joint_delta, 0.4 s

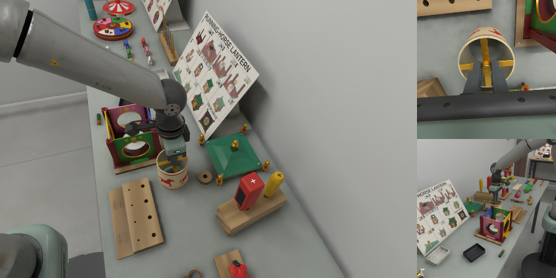R joints 36 24 -44 113 22 51 -2, 174 -430 124, 0 0 -100, 100 0 0, 14. Torso joints 442. Base. Camera -187 -355 684, 55 -27 -79, -35 -93 8

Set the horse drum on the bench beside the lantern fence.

R507510508504510488492486
